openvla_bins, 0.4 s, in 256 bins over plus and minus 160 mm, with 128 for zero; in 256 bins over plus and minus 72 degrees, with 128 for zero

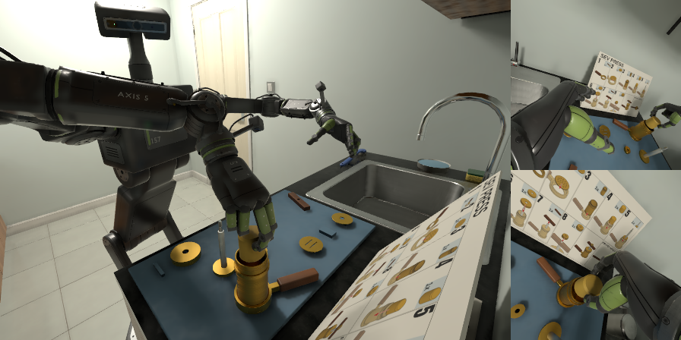R -8 112 408, 2 93 37, 62 28 -73, 37, tips 16 19 125, 23 72 125, 6 71 125, -10 42 59, -22 41 54. L 212 -72 664, -52 68 -52, -81 -20 55, 96, tips 15 12 123, 21 -106 124, 4 -106 125, -13 -107 122, -28 -104 102. Base. Camera 420, -3 -93 -37

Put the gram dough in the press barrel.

128 147 136 128 128 128 60 127 128 128 128 128 128 128 128 128 128 128 128 128 128 128 128 128 128 128 128 128 255 128 128 128 128 128 128 128 128 128 128 128 128 128 128 128 128 128 128
